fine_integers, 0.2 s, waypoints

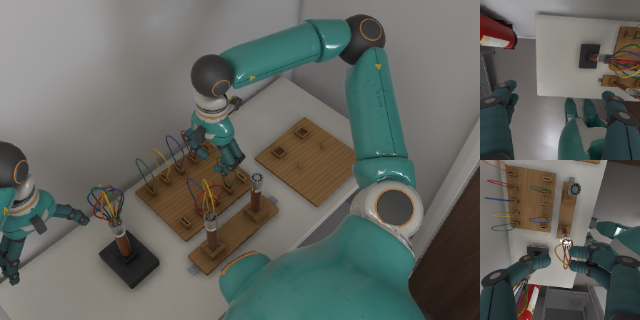R 373 -135 320, 1 5 -100, -98 -17 -2, 24, tips 0 -21 129, 12 20 131, -12 20 131. L 430 209 352, 2 1 -100, 0 -100 -1, 126, tips 0 75 145, 12 -74 147, -12 -74 147. Base. Camera -105 275 1155, 42 -43 -80, -72 -70 0
37264,-13486,31998,-23735,19927,412,2427,0,-2115,12944,1152,2033,13066,-1152,2011,13106,42964,20882,35248,-31329,-9,-274,12610,0,7514,14545,1152,-7404,14656,-1151,-7404,14655,0,0,0

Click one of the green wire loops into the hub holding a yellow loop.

39690,-17285,29397,-24760,18835,188,2431,0,-2182,12968,1151,2045,13058,-1152,2022,13098,43008,20900,35176,-31325,-11,-256,12610,0,7514,14545,1152,-7404,14656,-1151,-7404,14655,-8,-18,0
